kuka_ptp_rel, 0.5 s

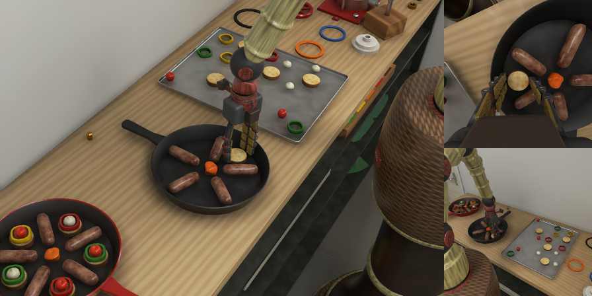R joints 3 29 43 86 1 22 -137, 560 -27 37, -1 1 -100, 73 68 0, 57. Torso joints 411. Base. Camera 621 1237 1226, -1 -73 -68, -100 -5 7

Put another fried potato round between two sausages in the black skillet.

PTP_REL {A1 4.10, A2 -7.16, A3 -0.37, A4 5.55, A5 -0.22, A6 1.87, A7 3.31}
GRIP(66.0)
